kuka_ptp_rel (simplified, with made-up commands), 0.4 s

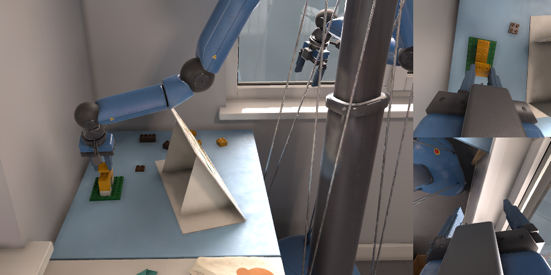R joints -13 -36 143 0 -93 -73, 260 -173 993, 24 6 -97, 97 -7 24, 94. L joints 72 22 59 20 -87 -104, 292 629 851, 30 -19 -93, -49 -87 1, 31. Torso joints 804. Base. Camera -887 974 1570, 75 -46 -47, -53 -85 -1

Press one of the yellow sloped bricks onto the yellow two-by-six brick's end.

R: PTP_REL {A1 -0.30, A2 -0.08, A3 0.07, A4 -0.11, A5 0.03, A6 0.28}
L: PTP_REL {A1 1.60, A2 1.47, A3 -4.76, A4 1.34, A5 3.23, A6 -1.70}
L: GRIP(20.9)
